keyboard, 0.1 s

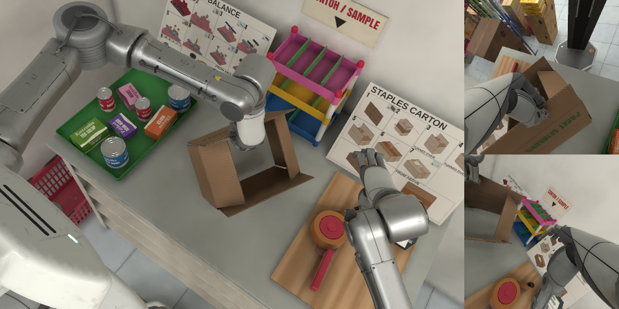R 357 871 414, 1 99 14, 10 -14 98, 104, tips 6 -39 115, 25 142 112, 7 142 113, -12 143 109. L 61 858 563, -21 84 50, -32 -54 78, 0, tips 17 -43 133, 22 -56 135, 6 -56 134, -12 -55 131. Base. Camera 2024, 6 86 51, 100 -6 0

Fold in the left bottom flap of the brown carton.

L> a6 f1 w2 k3 q4 l2
